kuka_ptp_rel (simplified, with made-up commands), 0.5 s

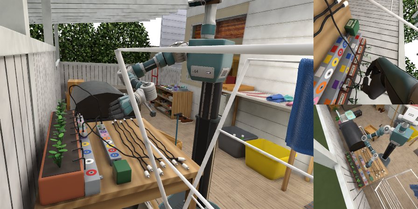R joints 51 45 -80 116 -11 -77 21, 578 -156 153, 58 -65 -49, 76 64 5, 0, tips 18 38 103, 19 56 104, 6 43 72, -10 40 64, -21 39 57. Torso joints 811. Base. Camera 1053 484 421, -76 -61 -25, -64 77 6

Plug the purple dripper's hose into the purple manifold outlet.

PTP_REL {A1 -1.42, A2 -5.67, A3 6.19, A4 3.73, A5 13.79, A6 -5.64, A7 7.93}
GRIP(9.0)
SET_thumb({thumb_x 0.3, thumb_y -0.1, thumb_z 1.0})
SET_ring({ring_x 0.1, ring_y -0.1, ring_z 1.5})
